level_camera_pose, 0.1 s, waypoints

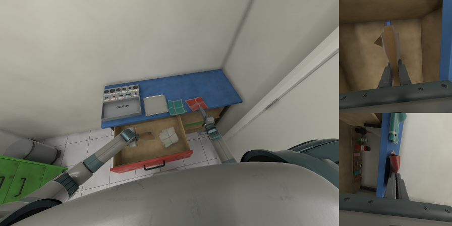R 246 787 529, -21 14 97, -3 -99 13, 4. L -261 911 330, -6 95 30, -20 -31 93, 17. Base. Head -12 58. Camera 1607, 0 85 53, 100 0 0
R561697382479514597497401513004 L435728333494595530480469593017 B500500500 E500500

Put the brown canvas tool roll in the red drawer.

R562697382479513597498401513002 L435735332493595530480469593008 E499499
